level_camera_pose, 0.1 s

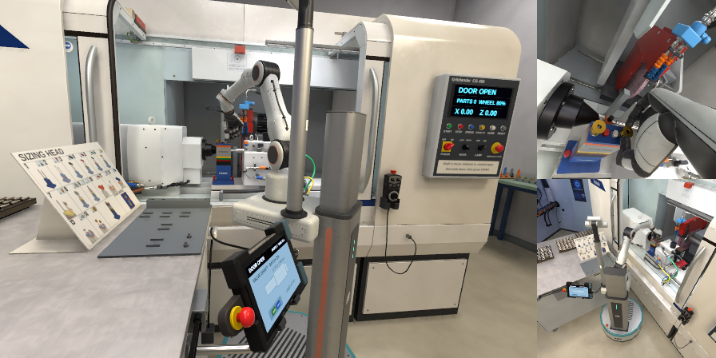R -241 110 1640, -2 100 5, 20 -5 98, 8, tips 22 45 154, 25 86 156, 9 62 90, -14 58 81, -31 58 73. Base. Camera 1273, 1 20 98, 100 -4 0
R440527660498600505520495598008t500500500i500500500m500500500r500500500l500500500 B500500500

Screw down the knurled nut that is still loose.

R440527660500600505534496594000t504515494i502486494m500502498r499501499l500501499
